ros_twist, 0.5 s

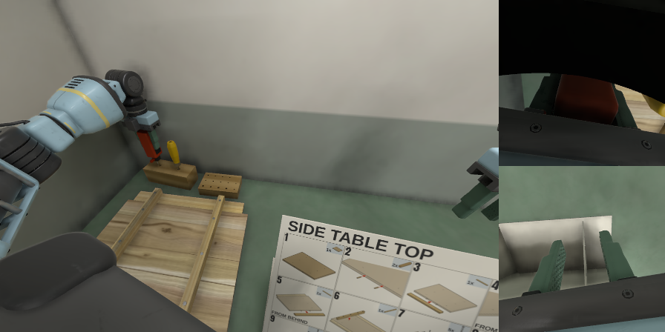R 540 -250 265, 1 0 -100, 34 -94 0, 40. L 538 595 173, 0 0 -100, 17 -99 0, 42. Base. Head 25 40. Camera 189 36 536, 69 32 -64, 42 -91 0

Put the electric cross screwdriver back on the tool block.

right_twist: {linear: {x: 0.000, y: 0.000, z: 0.000}, angular: {x: 0.00, y: 0.00, z: 0.00}}
right_gripper: {position: 0.040}
left_twist: {linear: {x: 0.001, y: 0.001, z: -0.012}, angular: {x: 0.00, y: 0.00, z: 0.00}}
left_gripper: {position: 0.032}
cmd_vel: {linear: {x: 0.000, y: 0.000}, angular: {z: 0.000}}
head: {pan: 0.00, tilt: 0.00}
